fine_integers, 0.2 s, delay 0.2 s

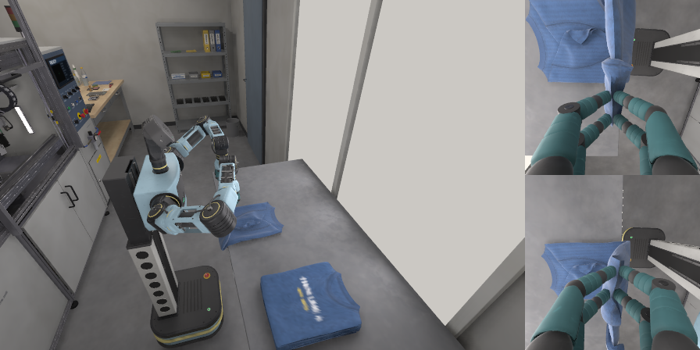R 338 -100 1070, -1 0 -100, -100 -4 1, 2, tips 19 -2 130, 19 16 131, -19 8 131, -19 -10 130. L 329 102 1071, 0 0 -100, -100 -5 0, 1, tips 19 9 130, 19 -8 131, -19 -8 131, -19 9 131. Base. Camera 273 -968 1810, 20 81 -56, 97 -24 1
33755,-9996,107033,22640,-21654,-69,166,1880,-188,13004,1857,1598,13066,-1857,811,13093,-1857,-1000,13044,32889,10230,107073,-22715,21700,67,62,1857,871,13047,1857,-812,13081,-1857,-752,13075,-1857,878,13066,0,0,0

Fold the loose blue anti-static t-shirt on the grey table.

38039,-9810,103941,22563,-21565,-242,13,1858,2341,11163,1857,-2389,10367,-1857,-3209,9908,-1857,2840,10154,37189,10371,104003,-22800,21862,242,0,1859,-1902,11287,1857,3058,10037,-1857,3102,9971,-1857,-2912,10115,10,-1,0
